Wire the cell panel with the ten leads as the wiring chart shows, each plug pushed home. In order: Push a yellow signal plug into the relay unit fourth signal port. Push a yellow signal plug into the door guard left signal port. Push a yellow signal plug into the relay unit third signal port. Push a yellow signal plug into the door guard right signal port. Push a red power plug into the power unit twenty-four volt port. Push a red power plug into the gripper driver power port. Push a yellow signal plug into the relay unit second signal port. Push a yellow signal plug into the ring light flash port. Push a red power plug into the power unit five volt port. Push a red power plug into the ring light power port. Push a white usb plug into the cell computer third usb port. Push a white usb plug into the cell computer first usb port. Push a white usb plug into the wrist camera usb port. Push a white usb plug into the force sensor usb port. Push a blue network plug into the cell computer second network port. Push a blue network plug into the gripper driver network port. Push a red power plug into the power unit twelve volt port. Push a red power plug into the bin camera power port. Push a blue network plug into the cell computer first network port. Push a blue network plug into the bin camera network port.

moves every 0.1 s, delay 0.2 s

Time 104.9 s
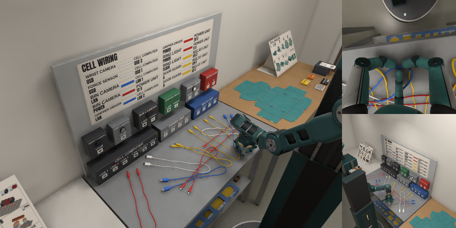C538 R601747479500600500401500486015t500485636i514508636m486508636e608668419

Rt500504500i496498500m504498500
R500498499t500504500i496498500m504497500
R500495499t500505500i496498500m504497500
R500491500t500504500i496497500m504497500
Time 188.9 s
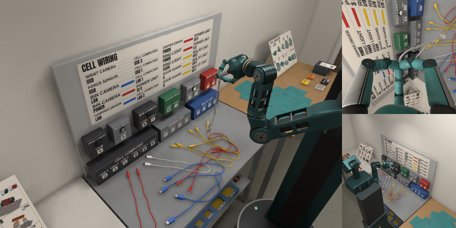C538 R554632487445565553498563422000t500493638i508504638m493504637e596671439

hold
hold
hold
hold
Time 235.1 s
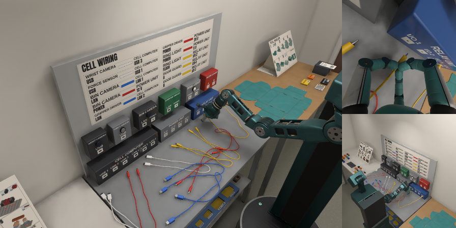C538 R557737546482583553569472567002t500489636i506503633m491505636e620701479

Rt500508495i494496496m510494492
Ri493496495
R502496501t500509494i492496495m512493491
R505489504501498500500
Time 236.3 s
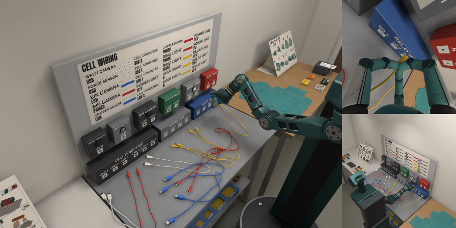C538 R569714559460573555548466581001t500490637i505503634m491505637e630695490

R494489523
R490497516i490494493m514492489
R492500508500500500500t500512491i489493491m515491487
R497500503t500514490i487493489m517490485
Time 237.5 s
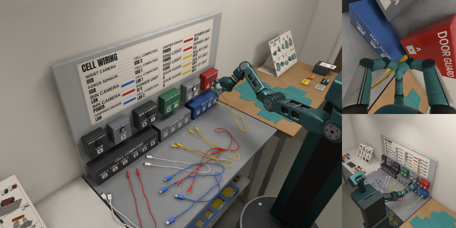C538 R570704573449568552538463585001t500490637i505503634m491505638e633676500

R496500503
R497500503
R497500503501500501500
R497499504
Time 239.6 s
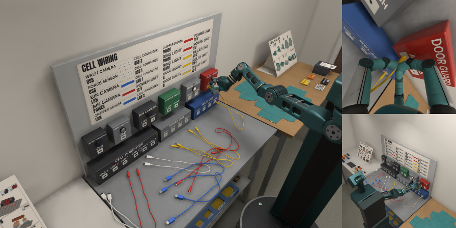C538 R566704578445562556539461583001t500490637i504503633m491505637e631666501

R494501505e498471500
hold
R494501505
hold
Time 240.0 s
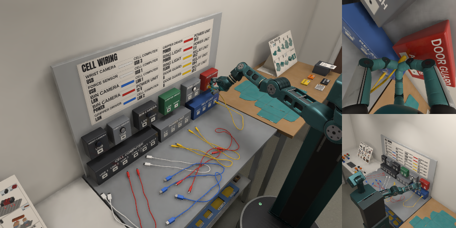C538 R566704578444562555539461583001t500489637i504503633m491505637e631655502

hold
R496501504501500501500t500513491i488493491m516490486
R497501503t500507495i496498497m509495492
Rt500499499i505503502m500500498
Rt500496500i508505503m497502499
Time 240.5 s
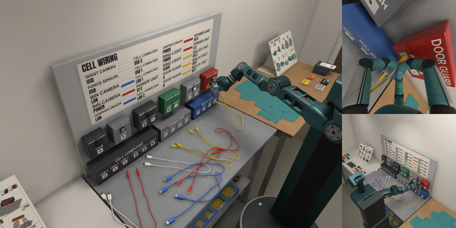C538 R566704578444562555539461583001t500490637i504503633m491505637e631652502

Ri509505504m497502500
R499502502t500496501m496502501
Rt500498500m498501500
Rt500499500i500500501
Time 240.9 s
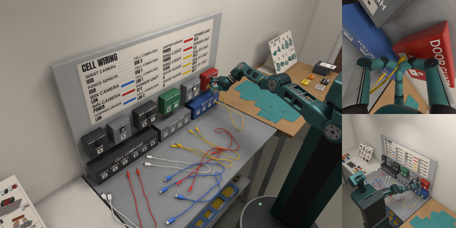C538 R565704579444561556540460583009t500486636i510506635m489507636e631650502

R501499499t500501500m501500500
hold
Ri499500499
hold
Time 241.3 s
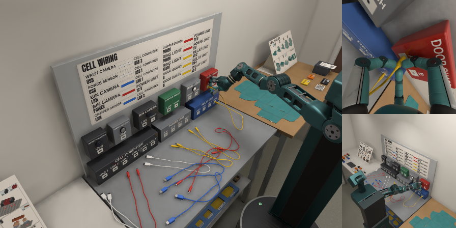C538 R565704579444561556540461583014t500485636i513508637m487508636e631650502

hold
Rt500497500i503501500m498501500
Rt500495500i505503500m495503500
hold
hold
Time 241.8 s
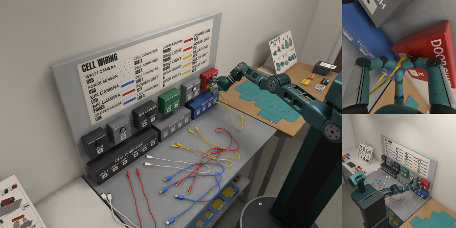C538 R565704579444561556540461583014t500484637i513508636m487508636e631650502

hold
hold
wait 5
R501498499498500499500i500500501
R502496498497500497500
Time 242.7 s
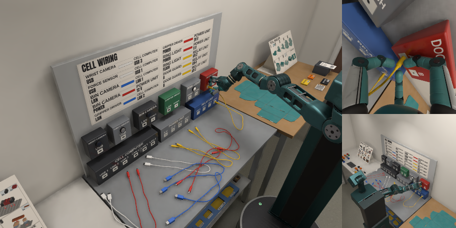C538 R565704579444561556540461583023t500481636i517510636m483510637e631650502

R503494497497500497500
R503491495497500497500
R505488494497500496500
R507487492496500495500
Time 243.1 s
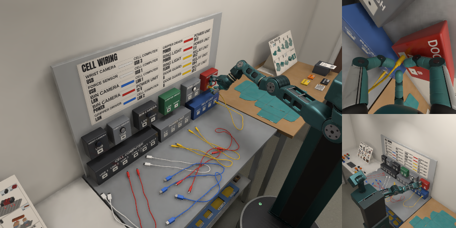C538 R566702578446565553538462584023t500480637i517510637m483510637e631653502

R510486489494500494500
R513485487492500493500
R515485486491500492500
R515485485492500492500i500500499
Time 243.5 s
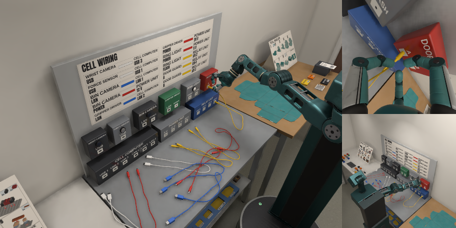C538 R570696574452573548535466587023t500480637i517510637m483510637e631645502

R515488484492500492500
R515490484492500492500
R509495490495500495500
R503498497
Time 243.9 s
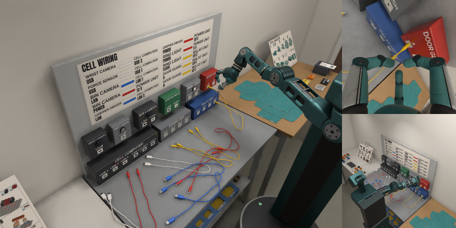C538 R577691568461584539531472591023t500480637i517510636m483510637e632640501

hold
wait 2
R499500499
R497502499500500499500
R493504499500501499500
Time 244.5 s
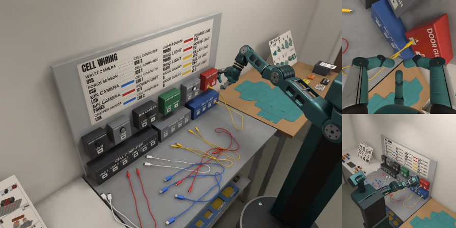C538 R578690566464586536531474592023t500480637i517510636m483510637e632639501

R490506499501502499500e491518500
R487507498501502498500e490519498
R485510495501503498500
R482511493502504498500
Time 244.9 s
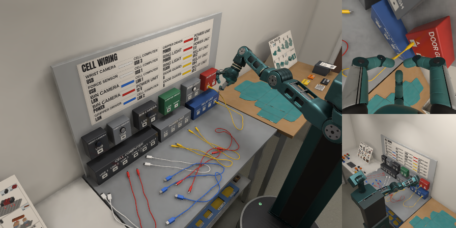C538 R576692566466586537532473591023t500480637i517510636m483510637e630644501

R480514491502505498500
R478512489502505499500
R478514485502505499500
R479515481502506499500
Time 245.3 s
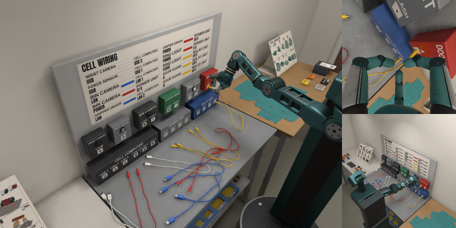C538 R568696563471586541536470588023t500480637i517510636m483510637e624655498

R480515477502506499500
R481515473502507500500
R483515470502507501500
R485514467501507501500
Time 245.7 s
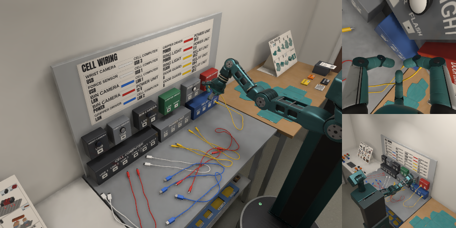C538 R559703555476586546543467584023t500480637i517510636m483510637e617669492

R488513465501507502500
R491513464501507502500
R494512464500507502500e496535478
R497510465500506503500
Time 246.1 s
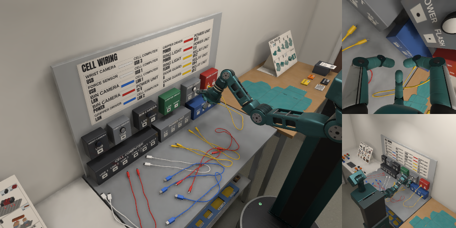C538 R553709540479584550552466578023t500480637i517510636m483510637e613686482

R500509467500506503500
R501507469500506503500
R502508471499505502500
R502506476499504502500
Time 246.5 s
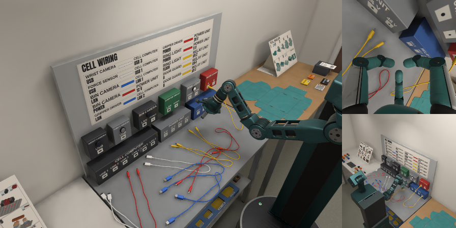C538 R552714525481583552561468572023t500480637i517510636m483510637e613700473

R503505481499503502500
R503504485
R502502490500501501500
R501501495
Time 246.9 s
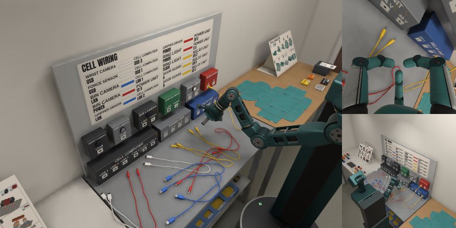C538 R553716514481583553567471569023t500480637i517510636m483510637e614708466

hold
hold
R495505502
R490511503m501500500
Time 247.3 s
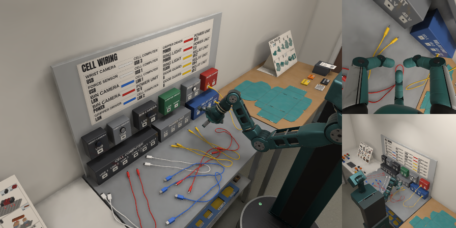C538 R554717511481583553568472568023t500480637i517510636m483510637e615710464

R484521505t500501500i499500500
R480529508
R482533512500500500500
R487532513
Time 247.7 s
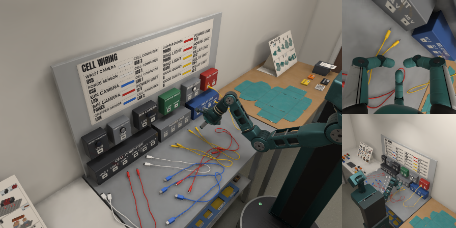C538 R550722513481583553568472568022t500481637i517510636m483510636e614710463

R493525511
R497515507
R499506503
R500502500
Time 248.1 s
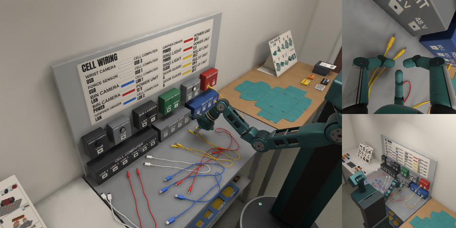C538 R544735518482583553568472568021t500481636i516509636m483510636e614710463

hold
R500500500
hold
hold
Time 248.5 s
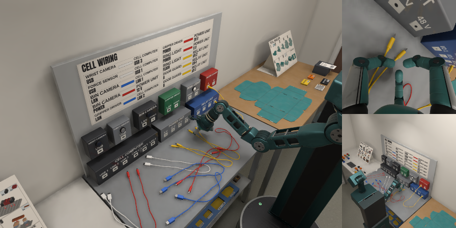C538 R543737518481583553568472568021t500481636i516509636m483510636e614710463

R498503504
R497506508
R496510510499499500500
R496513510
R498513508
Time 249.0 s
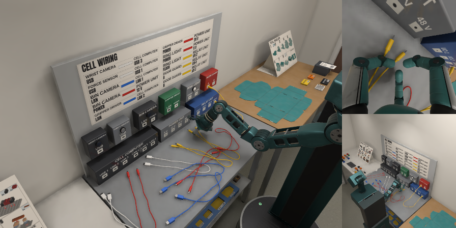C538 R542739520481583553568472568021t500481636i516509636m483510636e614709464

R499512505
R499509502
R500507500
hold
